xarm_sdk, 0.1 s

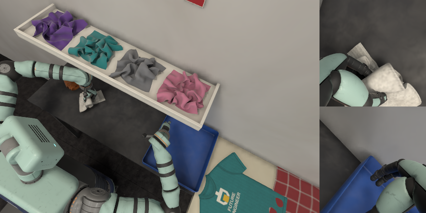R 556 -338 906, 9 0 -100, 100 -1 9, 68, tips 12 -1 105, 18 79 105, 3 79 105. L 523 140 853, -56 28 -78, -69 35 63, 11, tips 14 -27 104, 18 -49 105, 4 -51 105. Base. Camera 238 -366 1776, 45 11 -89, 45 -88 12
right.set_servo_cartesian([556.4, -338.0, 906.4, 174.9, -0.3, 89.7])
right.set_gripper_position(715)
right.move_thumb(12.2, -1.0, 104.6)
right.move_index(17.8, 79.3, 105.4)
right.move_middle(3.1, 79.3, 105.3)
left.set_servo_cartesian([522.5, 140.2, 853.4, 141.1, 0.0, -116.8])
left.set_gripper_position(114)
left.move_thumb(13.6, -27.0, 103.9)
left.move_index(17.8, -49.5, 104.5)
left.move_middle(3.7, -51.3, 104.8)
base.move(0.0, 0.0, 0.0)

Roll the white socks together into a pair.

right.set_servo_cartesian([556.4, -338.2, 906.4, 174.9, -0.3, 89.7])
right.move_thumb(12.3, -1.0, 104.6)
right.move_index(17.8, 79.5, 105.4)
right.move_middle(3.1, 79.6, 105.3)
left.set_servo_cartesian([519.5, 140.7, 853.5, 132.4, 0.3, -117.6])
left.set_gripper_position(0)
left.move_thumb(13.6, -30.3, 103.0)
left.move_index(17.7, -47.7, 103.9)
left.move_middle(3.7, -51.1, 104.6)
base.move(-0.1, 0.0, 0.0)
